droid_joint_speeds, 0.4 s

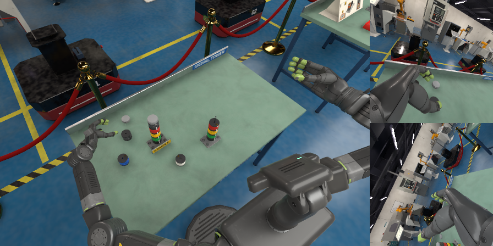R joints 49 115 27 132 -84 66 -20, 293 -266 563, 80 59 7, 59 -76 -27, 96, tips 15 -12 123, 21 106 124, 4 106 125, -13 107 122, -28 104 102. L joints 74 44 -56 56 106 -45 24, 706 277 152, 17 -82 -54, -98 -21 1, 64, tips 15 -7 124, 24 -86 125, 7 -86 125, -10 -40 66, -22 -39 59. Torso joints 257. Base. Camera 78 272 970, 47 -31 -83, -54 -84 1

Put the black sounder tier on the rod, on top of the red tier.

[0.00, 0.00, 0.00, 0.00, 0.00, 0.00, 0.00, 0.00, 0.000, 0.000, 0.000, 0.000, 0.000, 0.000, 0.000, 0.000, 0.000, 0.000, 0.000, 0.000, 0.000, 0.000, 0.000, -0.22, -0.15, 0.18, -0.27, 0.16, -0.03, -0.47, 0.33, 0.000, 0.000, 0.000, 0.000, 0.000, 0.000, 0.000, 0.000, 0.000, 0.000, 0.000, 0.000, 0.000, 0.000, 0.000, 0.000, 0.000, 0.000, 0.000]
